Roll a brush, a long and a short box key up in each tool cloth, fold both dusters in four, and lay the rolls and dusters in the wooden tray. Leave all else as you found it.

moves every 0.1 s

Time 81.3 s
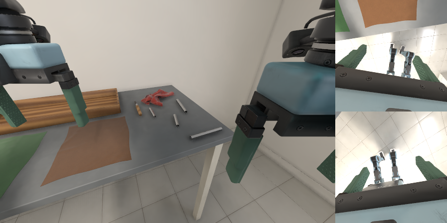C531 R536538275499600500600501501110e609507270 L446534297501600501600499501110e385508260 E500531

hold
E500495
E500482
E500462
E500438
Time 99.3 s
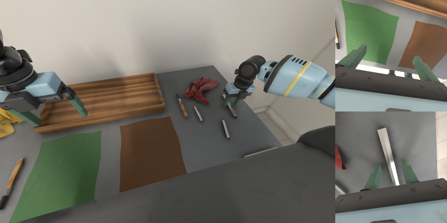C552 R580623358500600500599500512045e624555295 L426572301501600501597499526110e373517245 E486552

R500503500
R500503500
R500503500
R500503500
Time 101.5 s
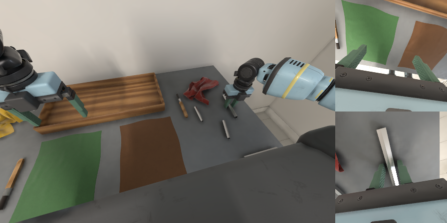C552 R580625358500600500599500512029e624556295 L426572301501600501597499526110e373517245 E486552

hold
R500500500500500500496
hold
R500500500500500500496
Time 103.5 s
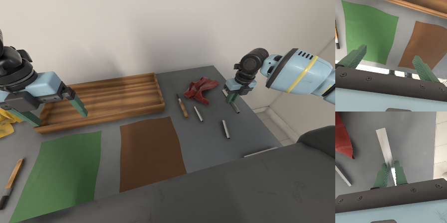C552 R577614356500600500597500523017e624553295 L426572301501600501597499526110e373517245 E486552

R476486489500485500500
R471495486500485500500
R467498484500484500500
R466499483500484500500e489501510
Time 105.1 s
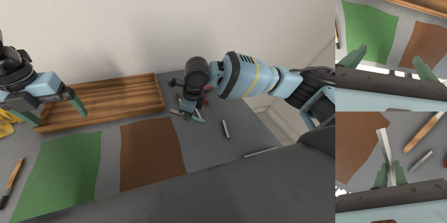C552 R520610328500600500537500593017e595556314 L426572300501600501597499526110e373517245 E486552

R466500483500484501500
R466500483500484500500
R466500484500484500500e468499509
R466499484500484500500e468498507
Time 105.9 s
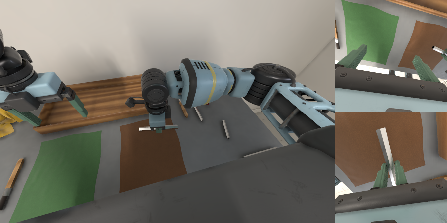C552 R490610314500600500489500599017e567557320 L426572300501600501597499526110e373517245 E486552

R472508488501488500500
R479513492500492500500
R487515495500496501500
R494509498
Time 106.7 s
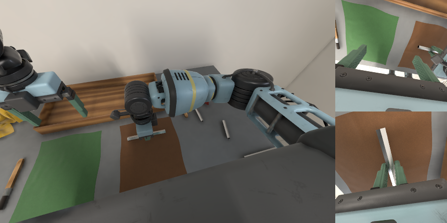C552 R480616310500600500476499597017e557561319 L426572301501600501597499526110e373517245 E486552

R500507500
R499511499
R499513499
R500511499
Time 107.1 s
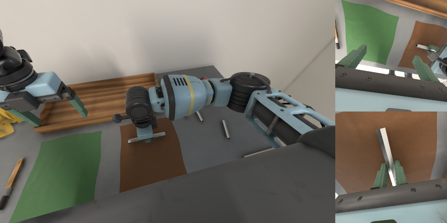C552 R480621310500600500476500597017e557563318 L426572301501600501597499526110e373517245 E486552

R500508500499499500500
hold
R500501500500500500500
hold
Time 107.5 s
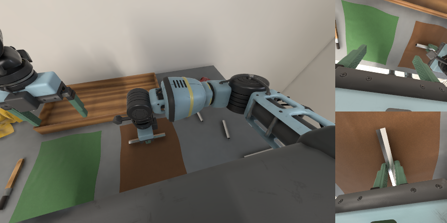C552 R480623310500600500475500597017e557564318 L426572301501600501597499526110e373517245 E486552

hold
R500500500
R500502500
R500503500
R500503500
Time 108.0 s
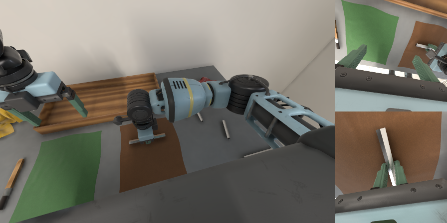C552 R480624310500600500475500597017e557565318 L426572301501600501597499526110e373517245 E486552

R500503500
R500503500500501499500
R500503500
R500502500
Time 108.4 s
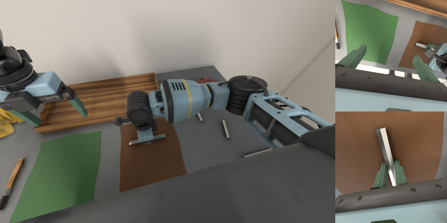C552 R480625310501600500476500597017e556566318 L426572301501600501597499526110e373517245 E486552

R500502500
R500500500
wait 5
R500500500500500500515
hold
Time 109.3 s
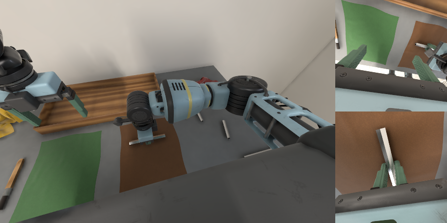C552 R480625310501600500476500597019e556566318 L426572301501600501597499526110e373517245 E486552

hold
hold
hold
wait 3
R500489500
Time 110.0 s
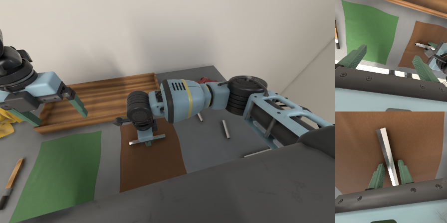C552 R480625309501600500476500597032e556566318 L426572301501600501597499526110e373517245 E486552

R500478500500499501500
R500474501
R501477500
R500485500
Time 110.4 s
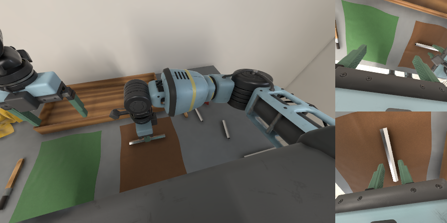C552 R480614310500600500475500597032e557561319 L426572301501600501597499526110e373517245 E486552

hold
hold
hold
R507498506500500500540
R516495513500500500540
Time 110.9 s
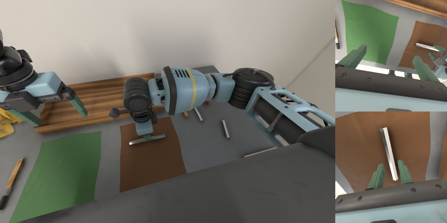C552 R481613311500600500475500597038e558560319 L426572301501600501597499526110e373517245 E486552

R525492521500500500540
R531490526500500500540
R534490527500500500540
R536492526501500500529e535490498
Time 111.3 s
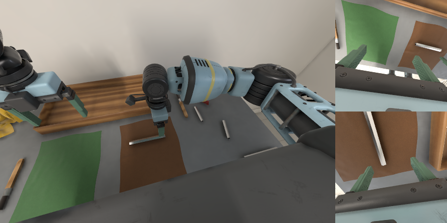C552 R494609321500600500475500597095e571558320 L426572301501600501597499526110e373517245 E486552

R537495524e535491496
R539498522e535495494
R540502520e535498492
R541502519
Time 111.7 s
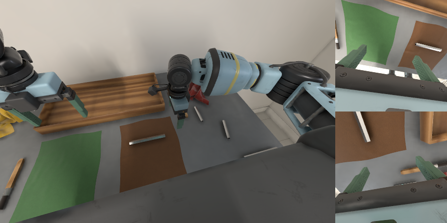C552 R511608331500600500475499597110e587555317 L426572301501600501597499526110e373518245 E486552

R541502519
R541503519
R540503519
R539502518
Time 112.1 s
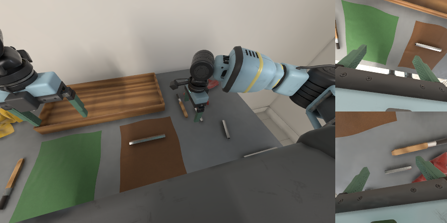C552 R529609340499600500475500597110e601555312 L426572301501600501597499526110e373517245 E486552

R532502515
R523502511
R511501506
R503500502
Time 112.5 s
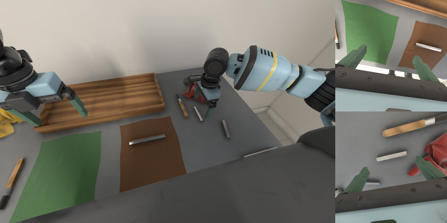C552 R539610345499600500475500597110e608554308 L426572301501600501597499526110e373517245 E486552

hold
hold
R500505499
R500511499e499501501
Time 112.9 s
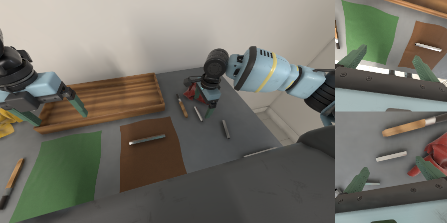C552 R540612344500600500475500597110e608555308 L426572301501600501597499526110e373517245 E486552

R499518499e498504501
R499521500500501500500e498507500
R500520499
R500515499
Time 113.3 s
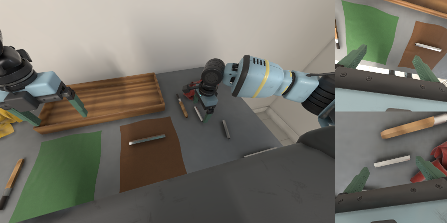C552 R540620344500600500476500597110e608557308 L426572300501600501597499526110e373517245 E486552

R500508500
hold
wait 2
R500501500
R500503500
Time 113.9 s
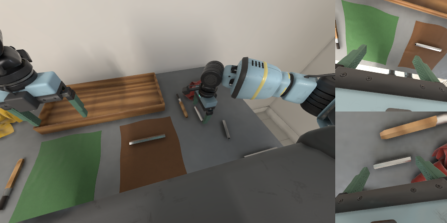C552 R539621344500600500476500597110e607558308 L426572300501600501597499526110e373517245 E486552

R500505500
R500505499
R500505499
R500505500
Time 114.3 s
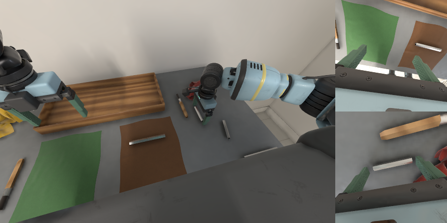C552 R539623344500600500476500597110e607559308 L426572300501600501597499526110e373517245 E486552

R500504501
R500502500
hold
R500500500
hold
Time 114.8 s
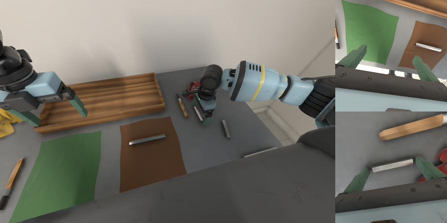C552 R539625344500600500476500597110e607559308 L426572300501600501597499526110e373517245 E486552

R500500500500499500496
hold
R500500500500500500496
hold
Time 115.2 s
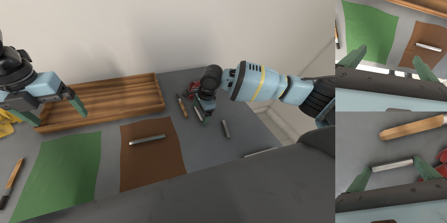C552 R539625344500600500475500597102e607559308 L426572300501600501597499526110e373517245 E486552

R500500500500500500496
hold
R500500500500500500496
hold
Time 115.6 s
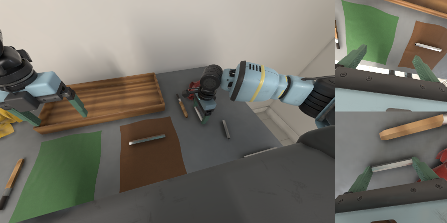C552 R539625344500600500475500597094e607559308 L426572300501600501597499526110e373517245 E486552

R500500500500500500496
hold
R500500500500500500496
hold
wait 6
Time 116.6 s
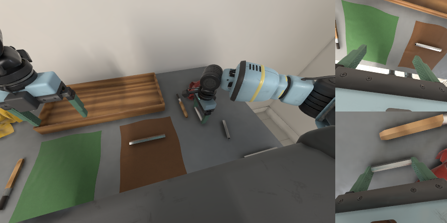C552 R539625344500600500475500597089e607559308 L426572300501600501597499526110e373517245 E486552

R499491499499502500500
R498480496499504500500
R494470493500506499500
R490468489500508499500
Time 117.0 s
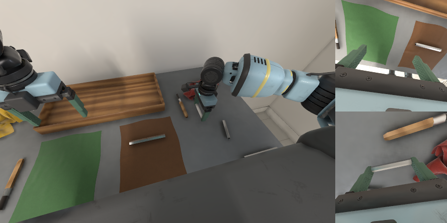C552 R537615342500600500482500598089e607557308 L426572300501600501597499526110e373517245 E486552

R487476489500511500500
R486488489499514500500
R484495488499516500500
R482498487500516500500e489499506
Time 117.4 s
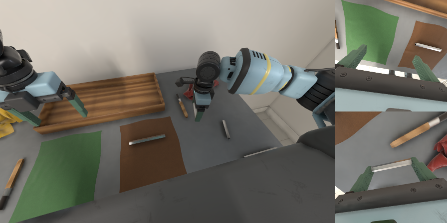C552 R531610336500600499504501600089e604555310 L426572300501600501597499526110e373517245 E486552

R480500487500516500500
R479499486500517500500
R479500485499516500500
R479500486500516501500
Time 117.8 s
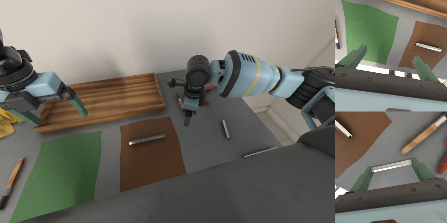C552 R522610330500600499529501596089e598556313 L426572301501600501597499526110e373517245 E486552

R479500486500516501500
R480500486500516500500
R479500486499516500500
R479500486499517500500
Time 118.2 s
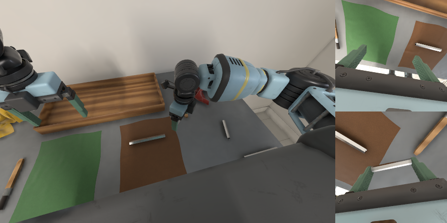C552 R513610324500600499551501586089e590558316 L426572301501600501597499526110e373517245 E486552

R480500486500517500500
R480500486500516500500e481501505
R479500486500516500500e480500505
R479500486500516500500
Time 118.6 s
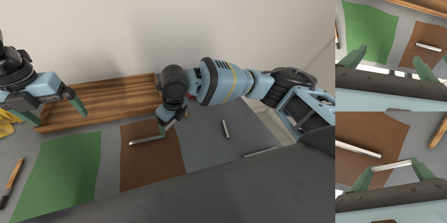C552 R503610318500600500571500570089e582559318 L426572301501600501597499526110e373517245 E486552

R479500486500516500500
R479500486499516500500
R479500486499516500500
R480500486500516500500
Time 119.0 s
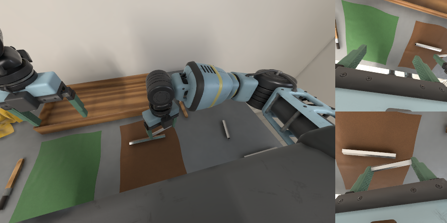C552 R494610311500600499586500551089e572561319 L426572301501600501597499526110e373517245 E486552

R481500487500516501500
R482502488500516501500
R481507489500514500500
R480512489500511500500
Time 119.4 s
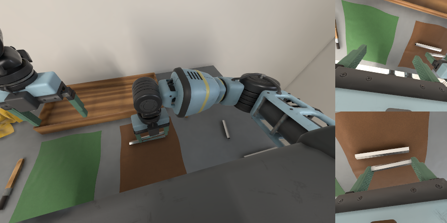C552 R486612306500600499595501530089e563564319 L426572301500600501597499526110e373517245 E486552

R483515492500508500500
R488516496500504500500
R494511498
hold
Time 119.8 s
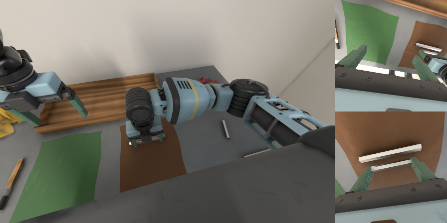C552 R481617304500600500597501525089e558568317 L426572301501600501597499526110e373517245 E486552

hold
R500500500
R500502500
R500504500500501500500
R500505501
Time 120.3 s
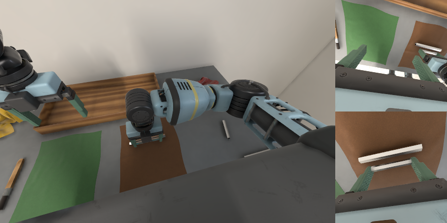C552 R481618304499600500597501524089e558568317 L426572301501600501597499526110e373517245 E486552

R500506501
R500506500
R500506500
R500505501
